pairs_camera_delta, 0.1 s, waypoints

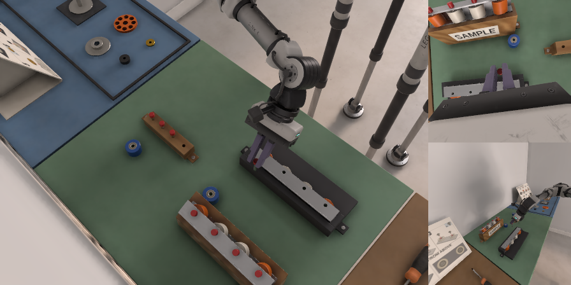R 95 38 976, -34 79 50, -77 -54 34, 12. Base. Camera 986, -4 -51 -86

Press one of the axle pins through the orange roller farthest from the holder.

position x=+51 y=+23 z=-15 rotation rx=-0.2 ry=-1.4 rz=-2.4 grip=-12 | base forward=+0 left=+0 turn_left=+0.0
